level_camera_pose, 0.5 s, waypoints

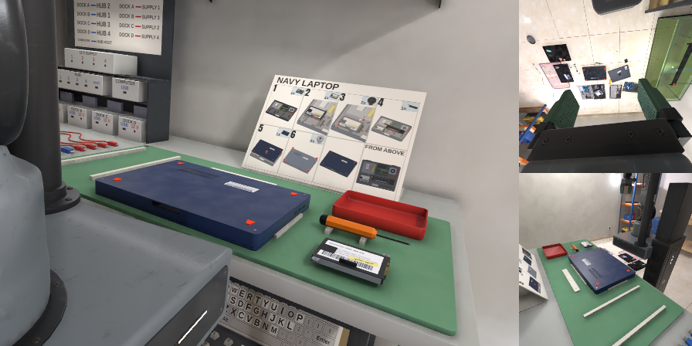R 74 -120 -88, 0 100 0, 37 0 93, 94. Base. Camera 257, 3 27 96, 99 -12 0
R518470228500600500537500593094 B500500500

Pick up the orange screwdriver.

R519470228 B500500603
